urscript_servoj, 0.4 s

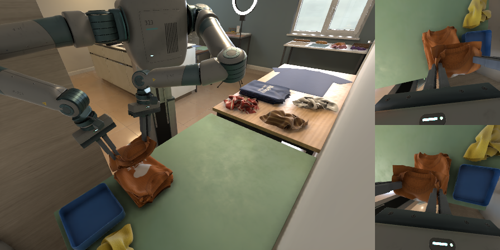R joints 90 81 -126 135 70 -55 42, 348 -360 214, 1 22 -98, 26 -94 -21, 7. L joints 74 -13 -108 113 57 -80 147, 308 -216 214, 12 -18 -98, 26 -94 21, 7. Torso joints 885. Base. Camera 936 -346 699, -72 40 -57, 51 86 -4
servoj([1.5749, 1.4070, -2.1979, 2.3515, 1.2187, -0.9513, 0.7299]) # right
rq_move(242) # right
servoj([1.2835, -0.2279, -1.8794, 1.9663, 0.9996, -1.4014, 2.5624]) # left
rq_move(240) # left
set_torso([0.885])
set_base([0.000, 0.000, 0.0000])

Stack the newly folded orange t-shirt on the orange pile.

servoj([1.4421, 1.3824, -2.1400, 2.3084, 1.1558, -0.8941, 0.7416]) # right
rq_move(247) # right
servoj([1.2270, -0.2221, -1.9145, 1.9280, 0.9435, -1.3940, 2.5400]) # left
set_torso([0.886])
set_base([0.000, 0.000, -0.0003])
